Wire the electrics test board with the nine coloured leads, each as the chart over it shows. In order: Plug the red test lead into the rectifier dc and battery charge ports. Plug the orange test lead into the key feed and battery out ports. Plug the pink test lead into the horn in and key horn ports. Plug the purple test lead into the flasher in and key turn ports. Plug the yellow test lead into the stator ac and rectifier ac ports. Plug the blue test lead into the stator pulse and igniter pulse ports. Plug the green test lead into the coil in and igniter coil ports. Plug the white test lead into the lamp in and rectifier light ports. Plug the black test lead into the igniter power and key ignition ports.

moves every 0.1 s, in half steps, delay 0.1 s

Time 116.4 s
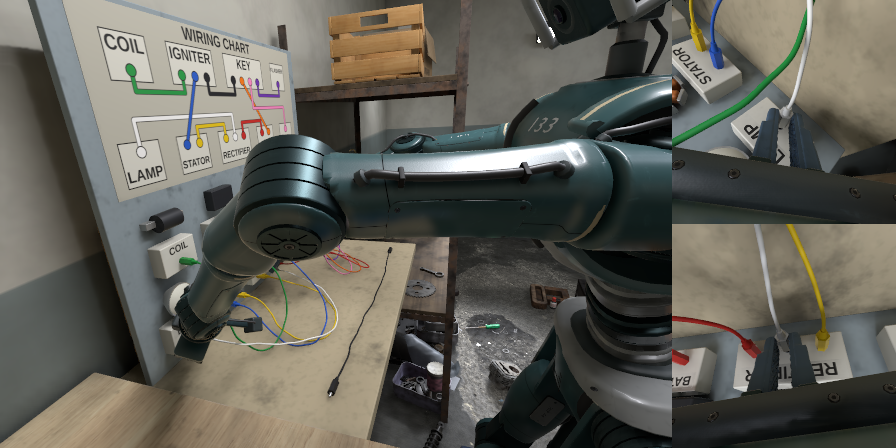C519 R448598464447581525470510405013e545527465 L426601390460566563476559423013e491515318

R472500512502500502500 L471500505500498502500e501512516
R469500513501500504500 L465500504e500516514
R474500512
L473500504
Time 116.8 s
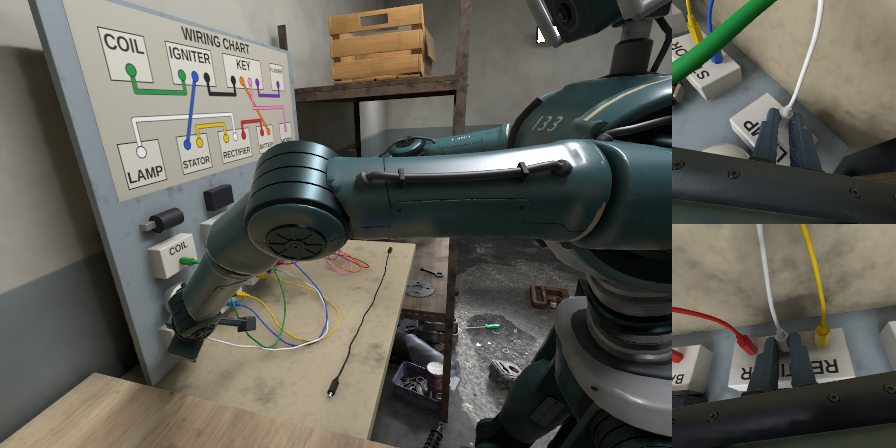C519 R446598464449582525469510405013e543529461 L424601390462567563475559423013e491517322

hold
hold
R485500508 L482500501
R493500503 L492500501
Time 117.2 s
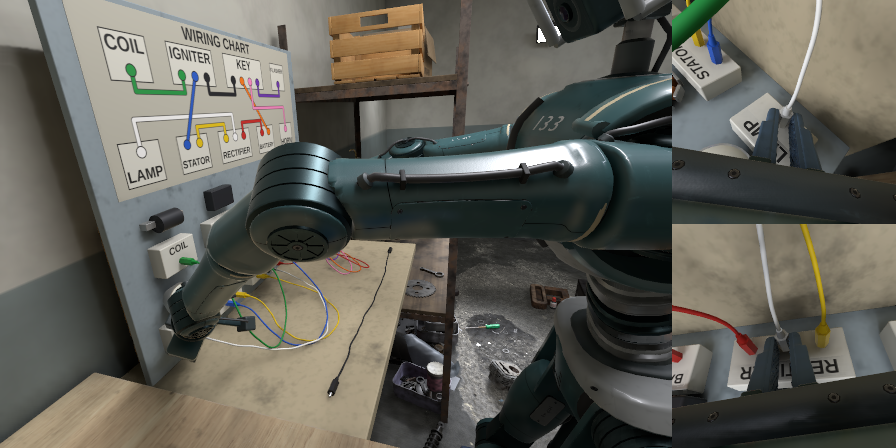C519 R446598464449582525470510405013e543530460 L424601390462567563475559423013e491518322

R500500502501500504500 L498500500
R502500500 L502500500500498502500
R502500500
R502500500500500500500
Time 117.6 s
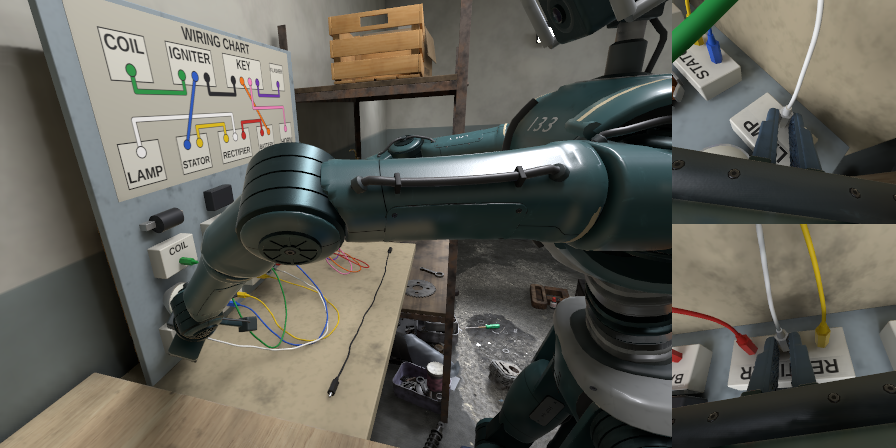C519 R446598464447581526470510405013e544528463 L424601390460567563475558423013e491517319

hold
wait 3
L504500499
R504500499
hold
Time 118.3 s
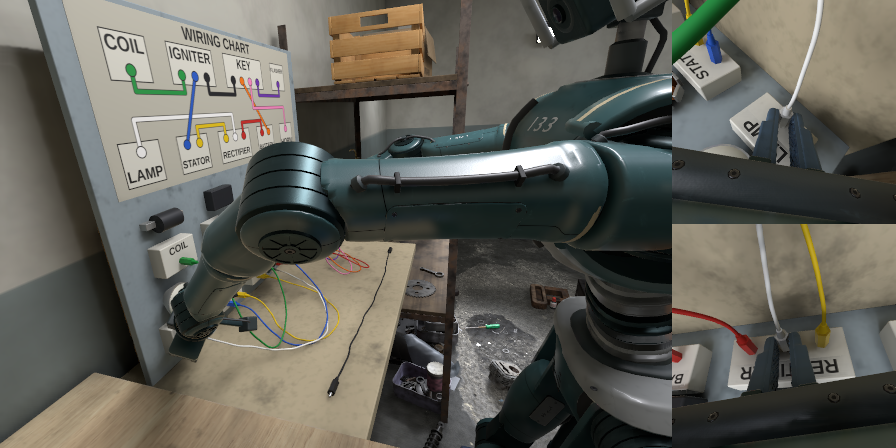C519 R446598464447581525470510405013e544528463 L424601390460567563475558422013e491517319

hold
R504500499500500498510 L504500499500500498510
R504500499500500498509 L504500499500500498509
R502500500500500500500
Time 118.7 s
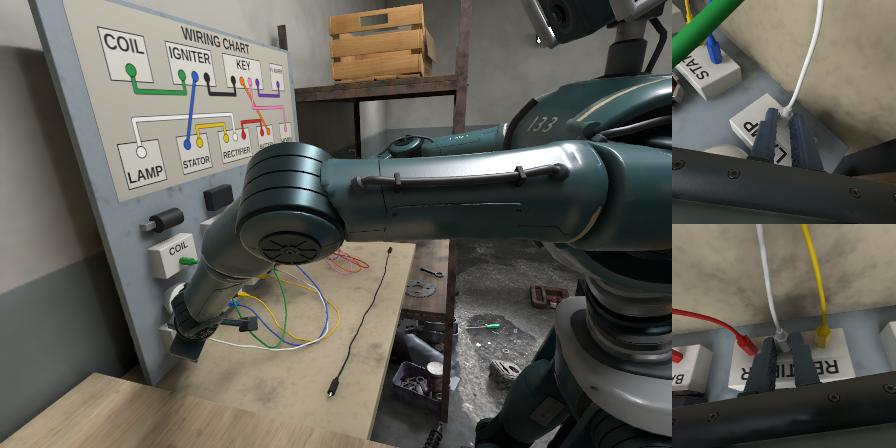C519 R446598464448581526470510405021e544528463 L424601390460567563476558423020e491517319

hold
R502496498 L505498497
R509486495 L513494492
R522472489500504500500 L532488481
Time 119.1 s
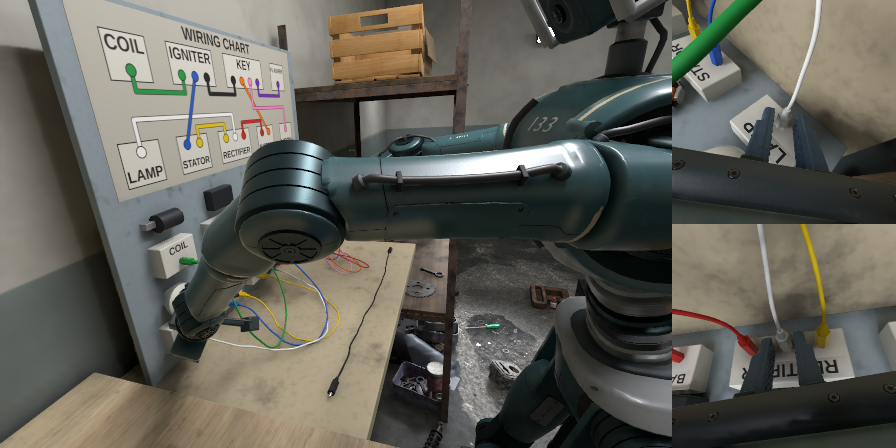C519 R447598464448581526470510405022e544528463 L425601390460567563476559423022e491516318

R538462480500508500500 L554484468
R555460473500518502500 L572476457500500500504
R568466467500528502500 L585470451
R576472470500534502503 L587476452498494500500
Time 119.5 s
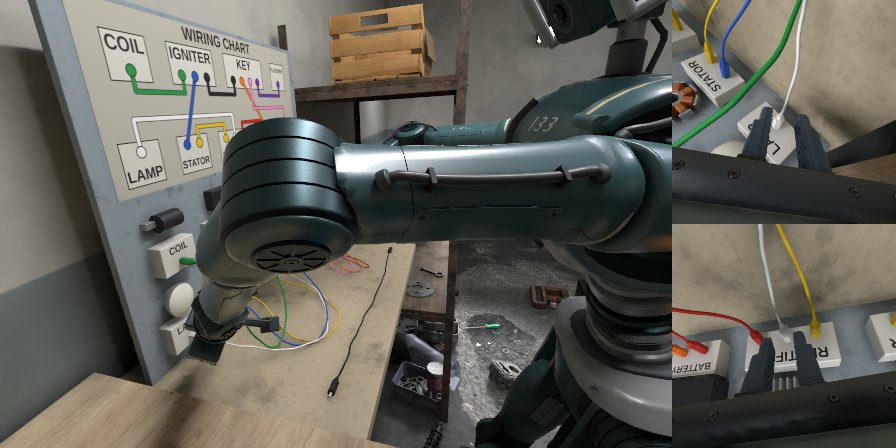C519 R458590458450581532458509410022e548518470 L440596381460567563476558422026e493510299

R576478480500538502500 L580492458494484499500
R574482494500538502500 L566508470492474497500
R574486504498538502500e514478514 L549520484491468494500e506536475
R572488518498538500500e509482510 L536526488487466494500e501548492
